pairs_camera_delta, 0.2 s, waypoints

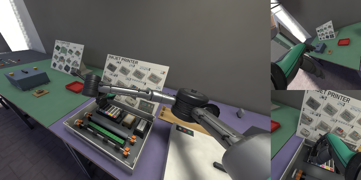R -176 49 524, -37 63 68, 48 -49 72, 30, tips 15 14 124, 15 73 125, 6 45 63, -10 43 56, -22 42 51. L -522 -86 189, -18 60 78, 30 79 -54, 96, tips 15 12 123, 21 -106 124, 4 -106 125, -13 -107 122, -28 -104 102. Base. Camera 440, 6 -83 -56

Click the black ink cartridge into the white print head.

R: position x=+0 y=+3 z=+1 rotation rx=+0.0 ry=-1.0 rz=-0.2 grip=-15 thumb thumb_x=+2 thumb_y=+20 thumb_z=-3 index index_x=+3 index_y=-19 index_z=-5 middle middle_x=+0 middle_y=+0 middle_z=+0 ring ring_x=+0 ring_y=+0 ring_z=+0 little little_x=+0 little_y=+0 little_z=+0 | L: position x=+0 y=+0 z=+0 | base forward=+0 left=+0 turn_left=+0.0
